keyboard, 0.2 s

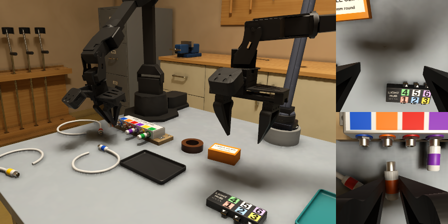R -167 266 760, 15 97 19, 76 1 -64, 13. L 155 207 518, -1 100 -2, 76 -1 -65, 66. Camera 315, 0 29 96, 100 0 0

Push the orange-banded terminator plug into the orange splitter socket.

R> a2 f9 w5 e3 x10
